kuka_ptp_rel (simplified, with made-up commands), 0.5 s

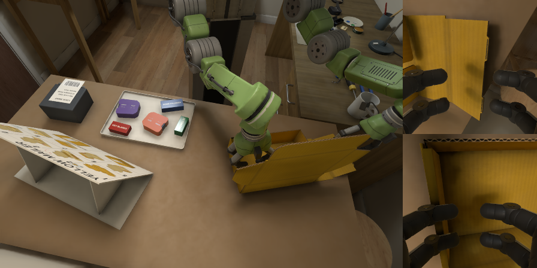R joints -8 4 51 58 136 142 50, 544 -81 74, 1 19 -98, 5 98 19, 22, tips 18 -19 131, 18 19 130, -18 19 130, -18 -20 131. L joints 16 13 43 51 140 145 20, 556 260 56, -2 -30 -96, 4 95 -30, 46, tips 19 31 130, 18 -31 131, -18 -31 131, -18 31 131. Torso joints 708. Base. Camera 802 -322 642, -54 17 -82, 21 98 6

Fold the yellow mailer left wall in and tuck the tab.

R: GRIP(25.4)
R: SET_ring({ring_x 0.0, ring_y 1.2, ring_z -0.2})
L: PTP_REL {A1 -0.45, A2 1.65, A3 -7.72, A4 1.52, A5 6.13, A6 -8.81, A7 5.59}
L: GRIP(45.9)
